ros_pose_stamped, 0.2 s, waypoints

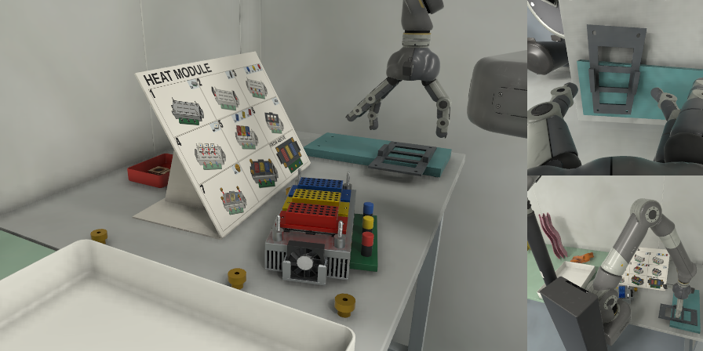R 448 -231 107, -1 1 -100, 94 33 0, 130, tips 0 -78 176, 30 125 157, 0 75 178, -30 124 158. Base. Camera -67 699 361, 69 -64 -35, -68 -73 0
pose: {position: {x: 0.4476, y: -0.2311, z: 0.1070}, orientation: {x: -0.577, y: -0.817, z: -0.002, w: 0.006}}
gripper: {position: 0.1303}
thumb: {thumb_x: 0.0000, thumb_y: -0.0782, thumb_z: 0.1763}
index: {index_x: 0.0303, index_y: 0.1247, index_z: 0.1570}
middle: {middle_x: 0.0000, middle_y: 0.0754, middle_z: 0.1782}
ring: {ring_x: -0.0303, ring_y: 0.1238, ring_z: 0.1579}
base: {forward: 0.0000, left: 0.0000, turn_left: 0.000}

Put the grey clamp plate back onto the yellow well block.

pose: {position: {x: 0.4496, y: -0.2391, z: 0.0809}, orientation: {x: -0.579, y: -0.816, z: -0.001, w: 0.001}}
gripper: {position: 0.1306}
thumb: {thumb_x: 0.0000, thumb_y: -0.0786, thumb_z: 0.1762}
index: {index_x: 0.0303, index_y: 0.1244, index_z: 0.1572}
middle: {middle_x: 0.0000, middle_y: 0.0750, middle_z: 0.1782}
ring: {ring_x: -0.0303, ring_y: 0.1252, ring_z: 0.1573}
base: {forward: 0.0000, left: 0.0001, turn_left: 0.000}
